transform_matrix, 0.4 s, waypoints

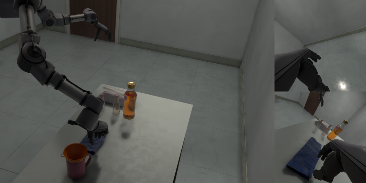R 250 -592 72, 3 4 -100, 65 76 4, 38, tips 15 20 124, 23 73 126, 5 73 125, -11 40 66, -27 37 59. L 594 424 161, 0 0 -100, -100 0 0, 96, tips 15 12 123, 26 -105 124, 5 -106 125, -16 -106 122, -40 -102 103. Base. Camera -48 -1605 953, 38 78 -50, 92 -39 9
right matrix: -0.756 0.654 0.028 0.250 0.654 0.755 0.035 -0.592 0.002 0.045 -0.999 0.072; gripper: 0.038; thumb: 0.015 0.020 0.124; index: 0.023 0.073 0.126; middle: 0.005 0.073 0.125; ring: -0.011 0.040 0.066; little: -0.027 0.037 0.059
left matrix: 0.000 -1.000 0.000 0.594 -1.000 0.000 0.000 0.424 0.000 0.000 -1.000 0.161; gripper: 0.096; thumb: 0.015 0.012 0.123; index: 0.026 -0.105 0.124; middle: 0.005 -0.106 0.125; ring: -0.016 -0.106 0.122; little: -0.040 -0.102 0.103
base: 0.000 0.000 0.000

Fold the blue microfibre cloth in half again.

right matrix: -0.761 0.648 0.032 0.224 0.648 0.761 0.028 -0.570 -0.006 0.043 -0.999 0.024; gripper: 0.035; thumb: 0.015 0.022 0.124; index: 0.023 0.071 0.125; middle: 0.005 0.072 0.125; ring: -0.011 0.040 0.067; little: -0.027 0.038 0.059
left matrix: 0.000 -1.000 0.000 0.593 -1.000 0.000 0.000 0.425 0.000 0.000 -1.000 0.162
